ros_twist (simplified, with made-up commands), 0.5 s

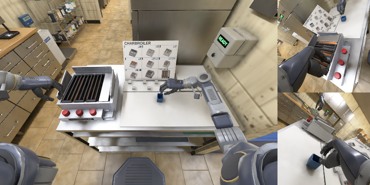R 537 -167 93, 9 43 -90, 16 88 44, 14, tips 15 33 125, 23 61 125, 7 61 125, -10 40 66, -22 39 60. L 405 401 236, 0 -1 -100, -76 65 0, 25, tips 15 -27 125, 24 -66 126, 7 -67 125, -10 -40 66, -21 -39 60. Base. Head 0 52. Camera 109 1 647, 61 0 -79, 0 -100 0

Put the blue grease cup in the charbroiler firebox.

right_twist: {linear: {x: -0.004, y: -0.005, z: -0.033}, angular: {x: 0.00, y: 0.02, z: 0.05}}
right_gripper: {position: 0.014}
right_thumb: {thumb_x: 0.000, thumb_y: 0.000, thumb_z: 0.000}
right_index: {index_x: 0.000, index_y: 0.000, index_z: 0.000}
right_middle: {middle_x: 0.000, middle_y: 0.000, middle_z: 0.000}
right_ring: {ring_x: 0.000, ring_y: 0.000, ring_z: 0.000}
right_little: {little_x: 0.000, little_y: 0.000, little_z: 0.000}
left_twist: {linear: {x: 0.000, y: 0.000, z: 0.000}, angular: {x: 0.00, y: 0.00, z: 0.00}}
left_gripper: {position: 0.025}
left_thumb: {thumb_x: 0.000, thumb_y: 0.000, thumb_z: 0.000}
left_index: {index_x: 0.000, index_y: 0.000, index_z: 0.000}
left_middle: {middle_x: 0.000, middle_y: 0.000, middle_z: 0.000}
left_ring: {ring_x: 0.000, ring_y: 0.000, ring_z: 0.000}
left_little: {little_x: 0.000, little_y: 0.000, little_z: 0.000}
cmd_vel: {linear: {x: 0.000, y: 0.000}, angular: {z: 0.000}}
head: {pan: 0.00, tilt: 0.00}
